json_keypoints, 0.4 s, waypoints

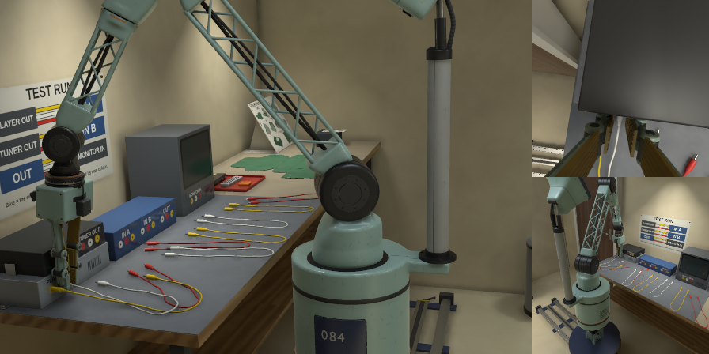R 252 -649 853, 0 -11 -99, -100 2 0, 22. Base. Camera 1545 311 1434, -92 -31 -23, -31 95 -5
{"arm": {"points": [252.1, -635.7, 972.2, 273.3, -649.1, 853.0, 231.4, -648.1, 852.8]}, "base": [0.0, 0.0, 0.000]}

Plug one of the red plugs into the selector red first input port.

{"arm": {"points": [227.2, -617.8, 1014.3, 249.8, -632.1, 895.1, 203.9, -629.4, 894.9]}, "base": [0.0, -0.1, -0.001]}
